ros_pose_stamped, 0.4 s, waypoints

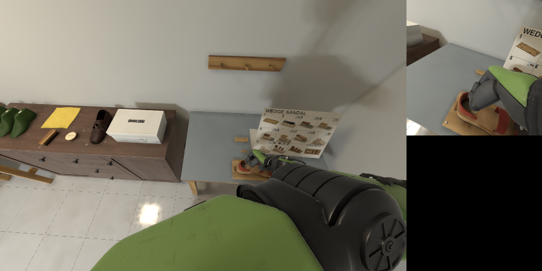R 270 -345 120, 9 35 -93, 91 -41 -6, 0, tips 30 54 84, 17 52 126, 6 44 82, -11 41 80. Base. Head -22 58. Camera 114 -26 816, 49 -20 -85, -38 -93 0
pose: {position: {x: 0.2701, y: -0.3454, z: 0.1201}, orientation: {x: -0.828, y: -0.531, z: -0.133, w: 0.123}}
gripper: {position: 0.0000}
thumb: {thumb_x: 0.0305, thumb_y: 0.0539, thumb_z: 0.0843}
index: {index_x: 0.0167, index_y: 0.0524, index_z: 0.1257}
middle: {middle_x: 0.0058, middle_y: 0.0443, middle_z: 0.0821}
ring: {ring_x: -0.0106, ring_y: 0.0408, ring_z: 0.0801}
base: {forward: 0.0000, left: 0.0000, turn_left: 0.000}
head: {pan: -0.385, tilt: 1.012}

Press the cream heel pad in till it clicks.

pose: {position: {x: 0.2687, y: -0.3468, z: 0.1141}, orientation: {x: -0.828, y: -0.526, z: -0.145, w: 0.129}}
thumb: {thumb_x: 0.0225, thumb_y: 0.0449, thumb_z: 0.0806}
index: {index_x: 0.0169, index_y: 0.0505, index_z: 0.1254}
middle: {middle_x: 0.0060, middle_y: 0.0438, middle_z: 0.0741}
ring: {ring_x: -0.0099, ring_y: 0.0406, ring_z: 0.0658}
